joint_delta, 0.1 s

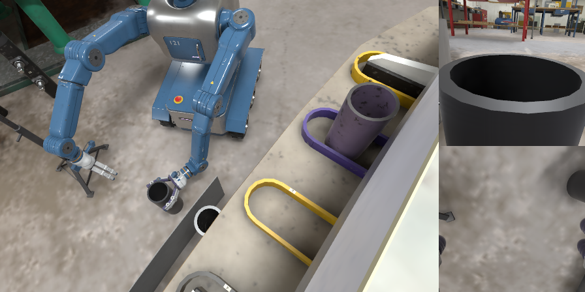R joints 113 5 48 -2 -64 -89, 687 -275 347, 0 0 -100, 8 100 0, 126, tips 0 -75 146, 12 74 147, -12 74 147. L joints 75 -14 51 -24 66 96, 709 -44 205, 82 -58 -2, -58 -82 0, 121, tips 0 70 146, 12 -69 147, -12 -68 147. Torso joints 143. Camera 899 436 1259, -41 -23 -88, -25 96 -13

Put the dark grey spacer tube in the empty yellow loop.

L501500502501500499494t500495500i500504500m500504500
